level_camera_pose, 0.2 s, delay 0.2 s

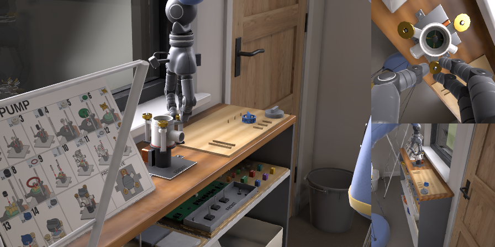R -9 423 1358, 1 100 1, -34 0 94, 10, tips 0 -18 176, 15 19 178, -15 11 178. Camera 1427, 0 32 95, 100 0 0
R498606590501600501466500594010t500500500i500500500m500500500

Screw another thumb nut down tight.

R497606589501600500491500600000t500529485i500475490m500476488
